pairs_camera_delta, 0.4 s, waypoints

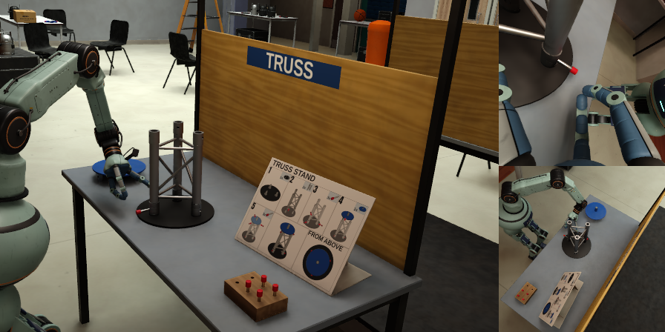R -413 95 1756, 37 81 -45, -82 5 -57, 72, tips 0 -113 126, 8 5 147, -8 5 147. Base. Camera 1484, 6 -94 -33

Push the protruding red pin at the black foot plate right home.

position x=+7 y=-1 z=+1 rotation rx=-3.3 ry=-2.1 rz=+1.0 grip=+1 thumb thumb_x=+0 thumb_y=+0 thumb_z=+0 index index_x=+0 index_y=+0 index_z=+0 middle middle_x=+0 middle_y=+0 middle_z=+0
